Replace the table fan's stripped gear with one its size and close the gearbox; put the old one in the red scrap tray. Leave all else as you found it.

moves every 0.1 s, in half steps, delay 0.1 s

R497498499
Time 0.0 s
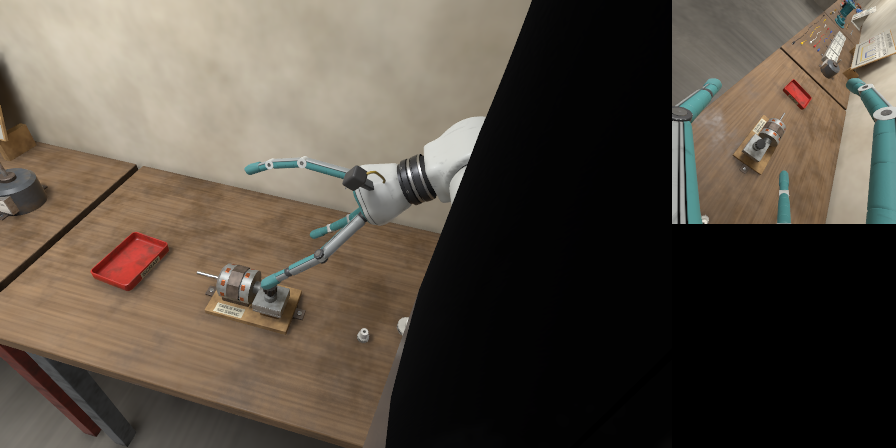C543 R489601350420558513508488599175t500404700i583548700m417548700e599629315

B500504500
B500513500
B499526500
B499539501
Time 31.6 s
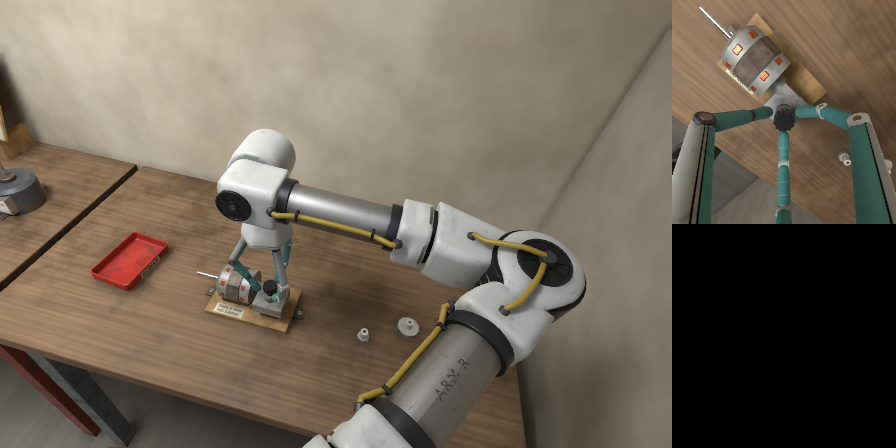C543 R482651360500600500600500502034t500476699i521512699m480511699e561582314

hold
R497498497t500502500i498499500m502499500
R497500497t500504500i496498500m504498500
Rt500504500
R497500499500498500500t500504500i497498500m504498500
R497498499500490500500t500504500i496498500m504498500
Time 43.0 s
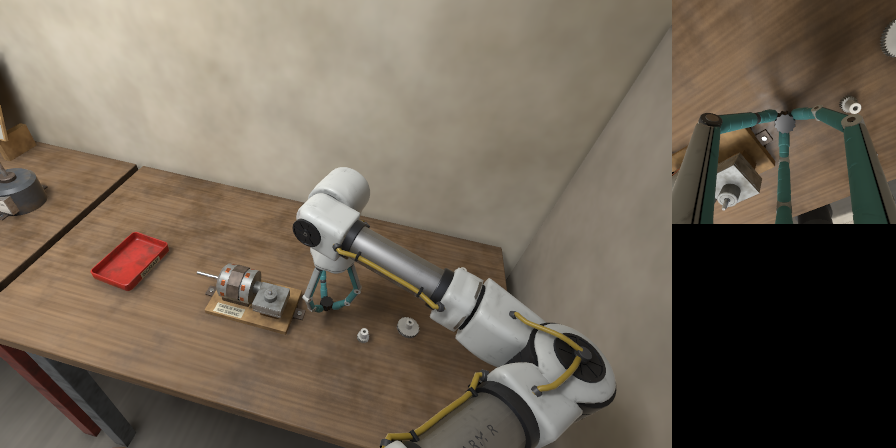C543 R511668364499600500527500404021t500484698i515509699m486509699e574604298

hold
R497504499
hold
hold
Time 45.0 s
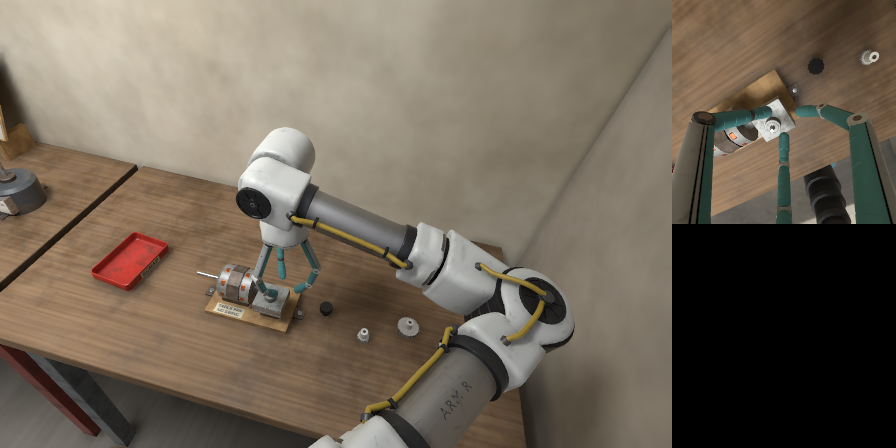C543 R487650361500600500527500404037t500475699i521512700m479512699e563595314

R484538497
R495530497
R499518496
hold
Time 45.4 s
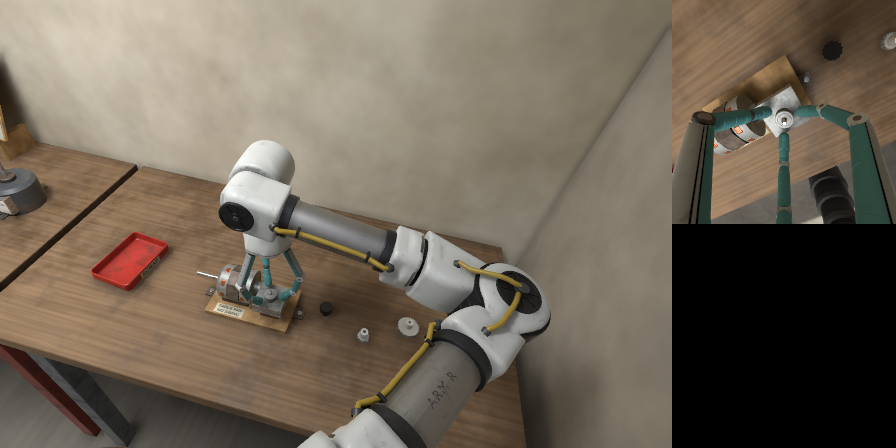C543 R482656360500600500527500404037t500475699i521512700m479512699e561599316

R497500499
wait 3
Rt500503500i498499500m502499500
Rt500505500i496498500m504498500
hold
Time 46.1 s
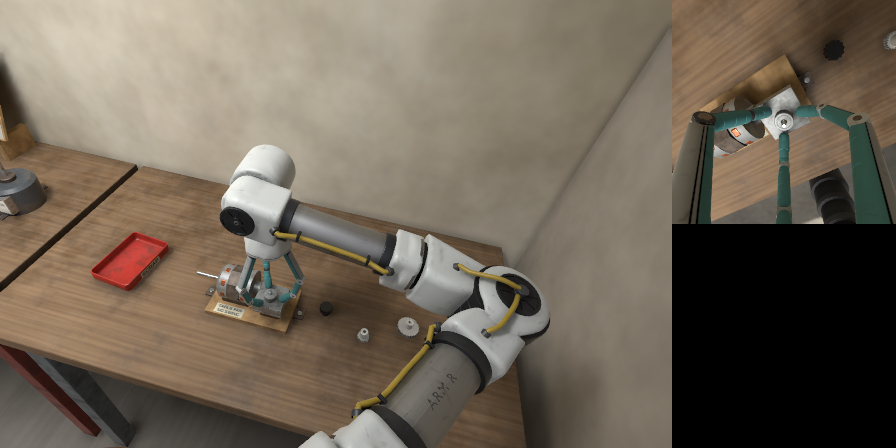C543 R482657360500600500527500404036t500476699i521512699m479512699e561599316

Rt500505500i496498500m504498500
Rt500505500i496498500m504498500
Rt500505500i496498500m504498500
Rt500499500i496497500m504498500
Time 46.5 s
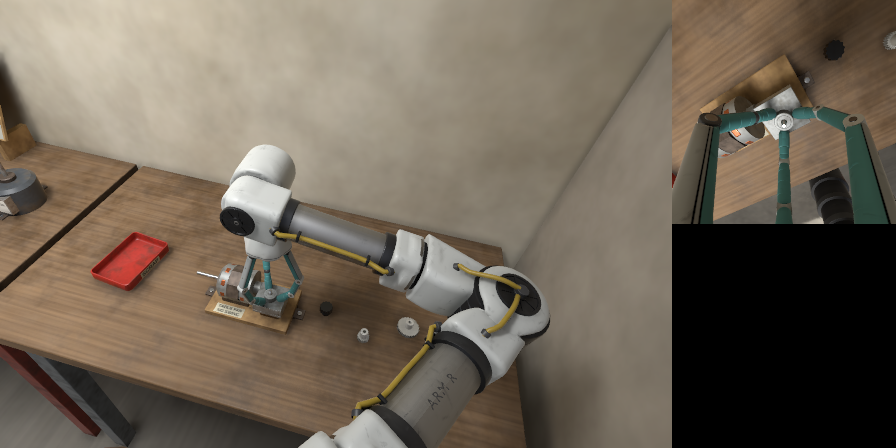C543 R482657360500600500527500404024t500482700i517510699m484510699e561599316

Rt500501500i499499500m500499500
Rt500506498i494496498m505496498
Rt500511497i489494496m510494496
R497496499t500513496i486492495m514492495
R497486499
R497472499t500511496i486491494
R497456499
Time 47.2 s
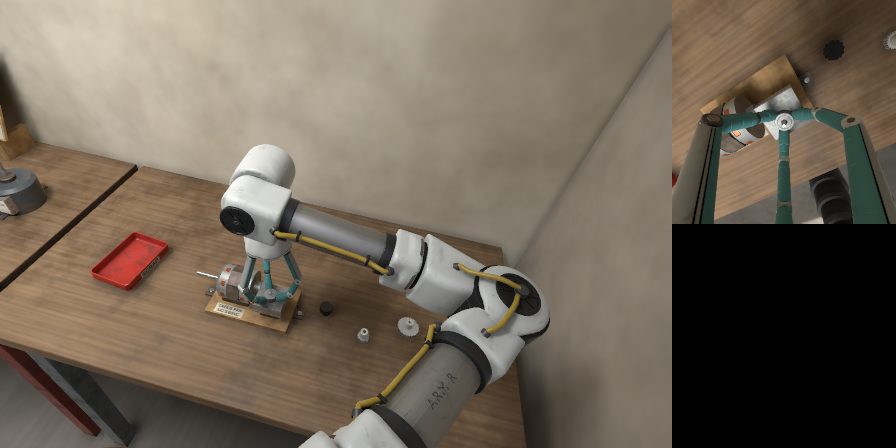C543 R482657360500600500527500404020t500484699i515510700m486508699e561599316

R498444501t500509497i489492495m510494496
R505442515t500508498i490492496m509495497e498456501
R511448536i489492496m510494496e496444501
R523464568t500510497i487491495m512493495e493454504
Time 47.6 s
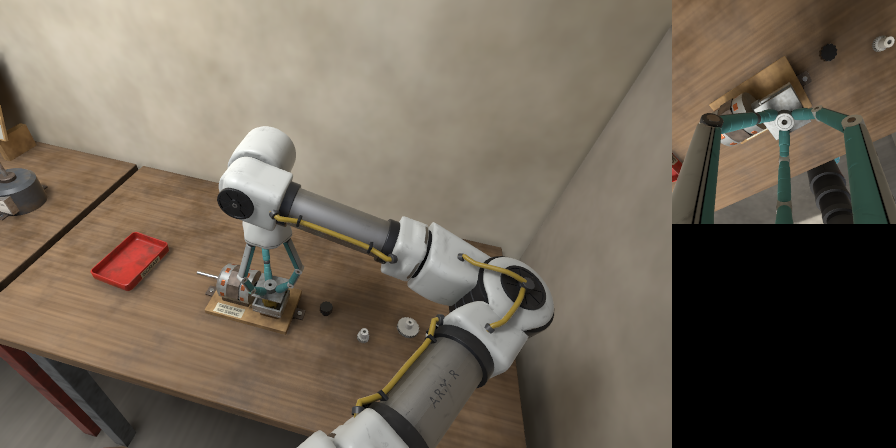C543 R482649361500600500527500404020t500484699i515509699m487509699e561594317

R531486593m512492495e485480513
R536514608e479508521
R536538608t500511497i486491495e476524524
R530564589e479536521
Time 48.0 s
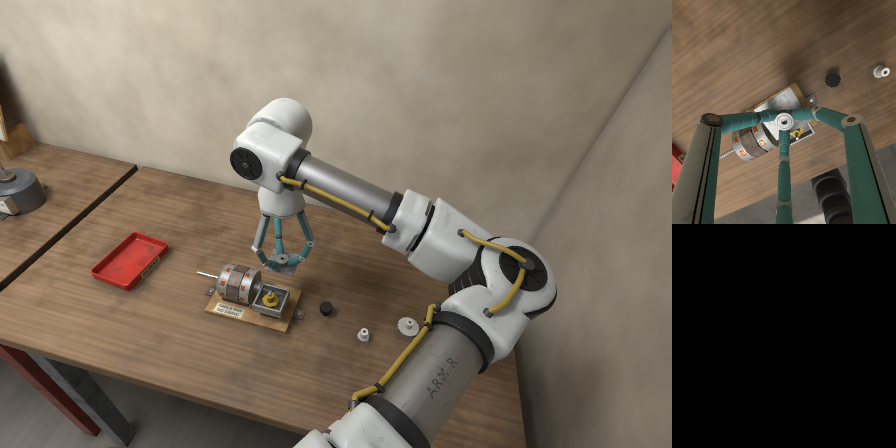C543 R487646375499600500527500404020t500484699i515509699m487508699e558589319

R523582568
R513590542
R507584523
R500568508
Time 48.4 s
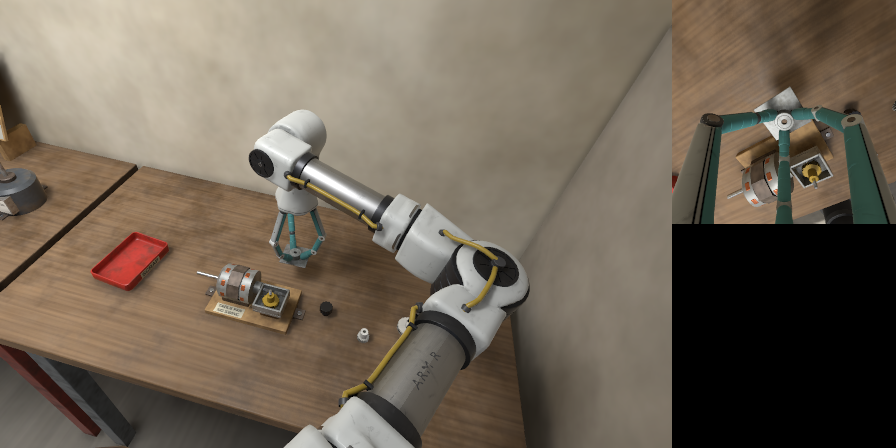C543 R493659389499600499527499404020t500484699i515509699m487508699e555596322

R498550501
R497534499
R497522499
R497512499
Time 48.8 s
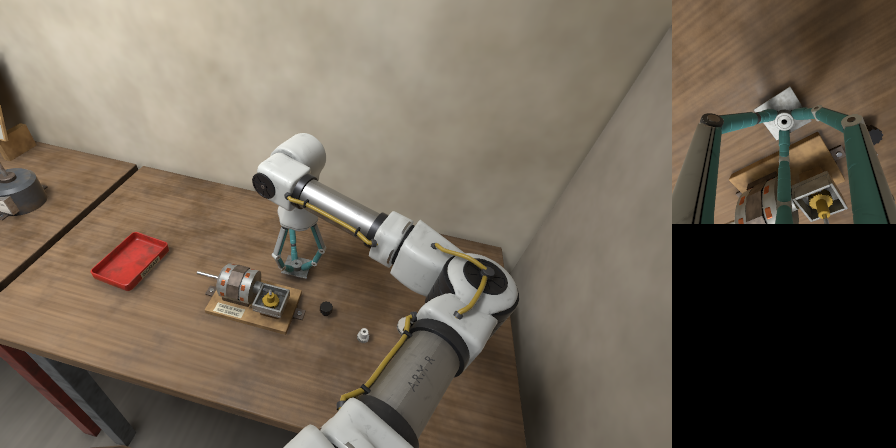C543 R493670391500600500527500404020t500484699i515509699m487508699e555601322

hold
hold
hold
Rt500506498i493495498m506496498
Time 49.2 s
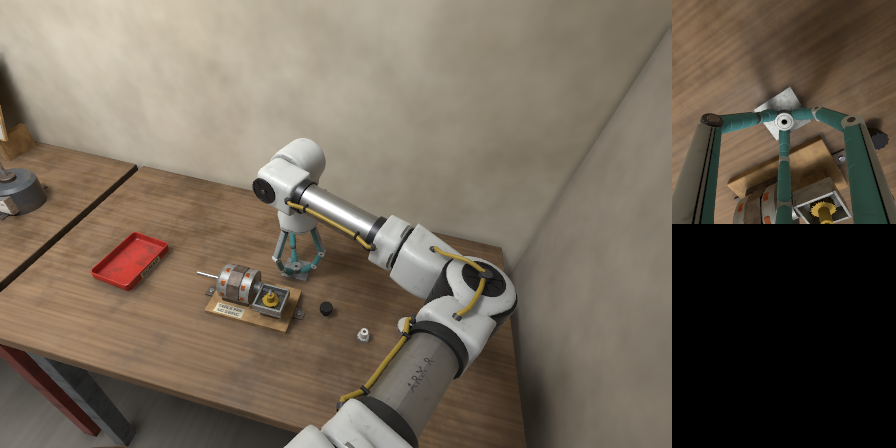C543 R493672391500600500527500404020t500484699i515509699m487508699e555602322

Rt500499500i500500501m500500501
Ri501500500m499500500
R497494499t500498500i501501500m499501500
R497484499t500498500i502501499m498501499
R497468499t500498500
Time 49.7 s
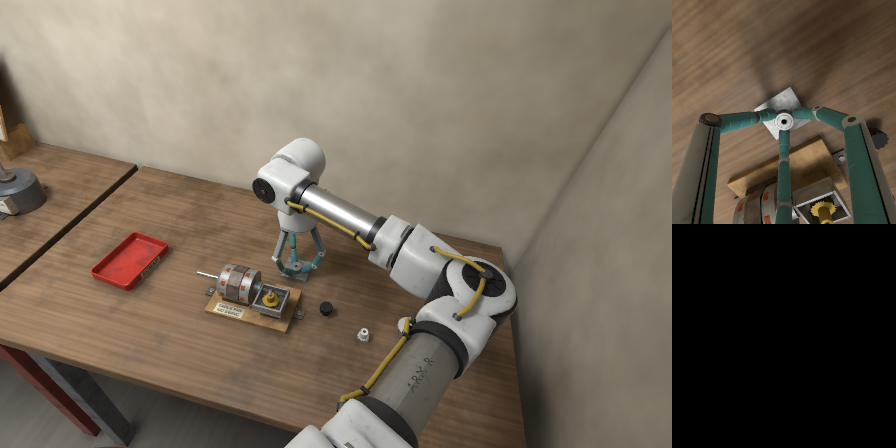C543 R493671391500600500527500404024t500482699i517510700m485509699e555602322

R496444493
R493422483t500499500m498501500e504460499
R484410457t500499500m498501501e513452489
R473412427
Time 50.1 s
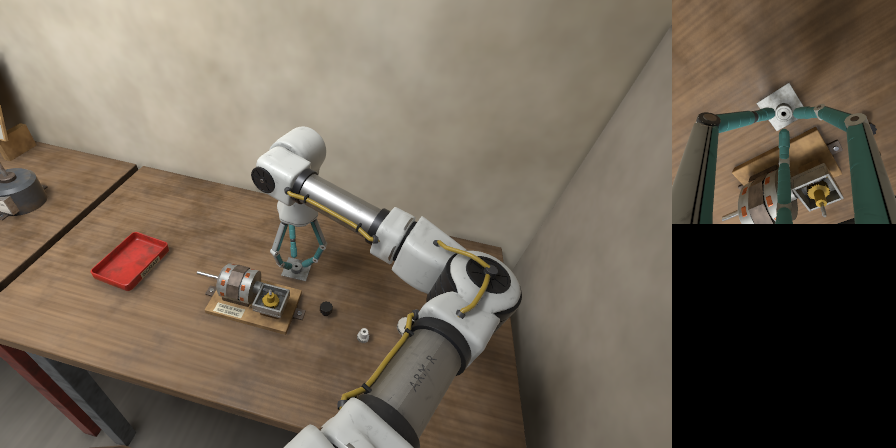C543 R493663390500600500527500404028t500480700i518511699m483510699e555599322

R464434398
R458458385
R457482383
R461498395
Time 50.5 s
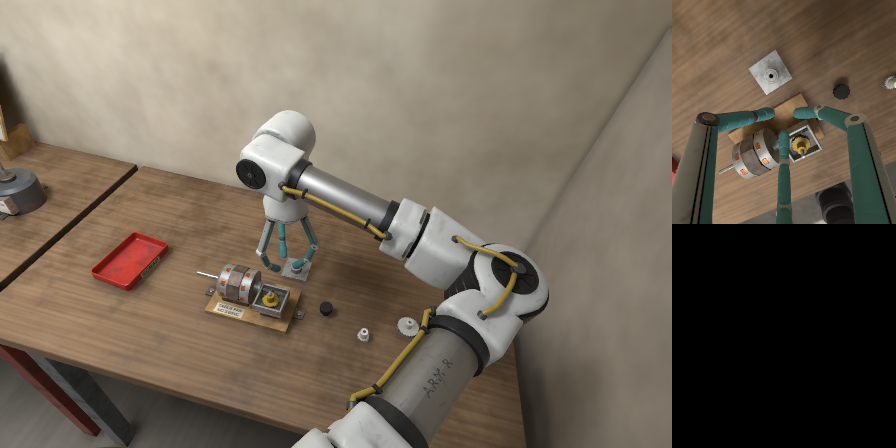C543 R487651375500600501527501404029t500479700i518511699m482511700e559592318

R473522427e514508485
R486542461
R494546487
R497536497
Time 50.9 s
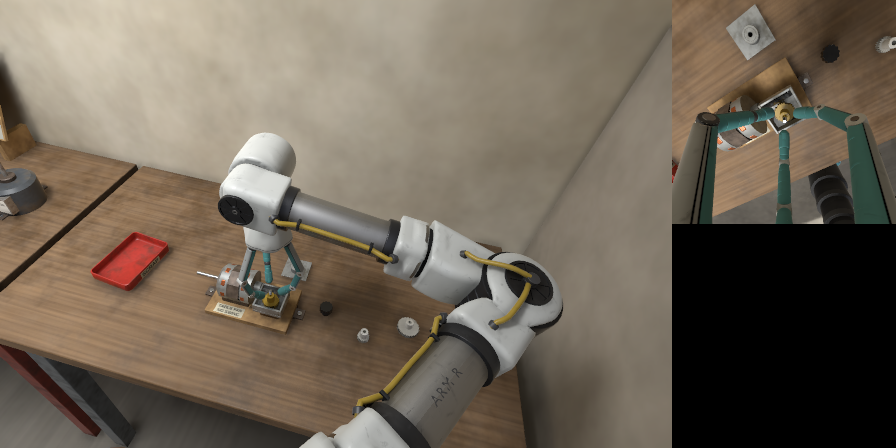C543 R482654360500600501527501404029t500479700i518511699m482511700e562593316

R497520499
hold
hold
Rm498501501
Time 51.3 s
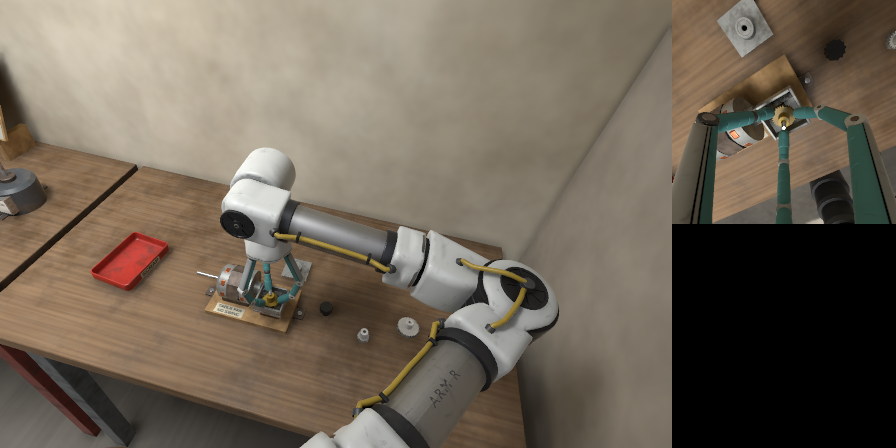C543 R482659360500600500527500404028t500479700i518511699m483510699e562596315

hold
Rt500503500i499499501m501500501
Rt500505500i497498501m504498501
Rt500505500i496498500m504498500
Rt500505500i495497500m505498500
Rt500505500i495497500m505497500
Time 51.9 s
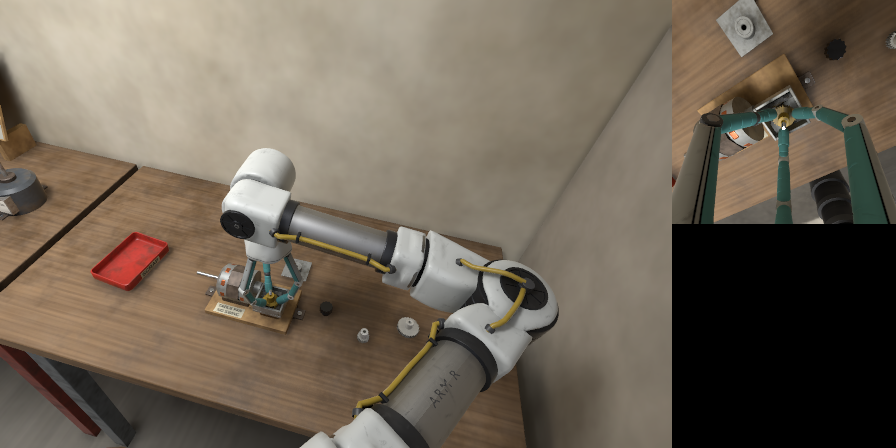C543 R482659360500600500527500404021t500483700i516509700m486508700e562596315

Rt500505500i496497500m505498500
Rt500505500i495497500m505497500
Rt500503499i496498499m504498499
Rt500506497i491495496m509494496
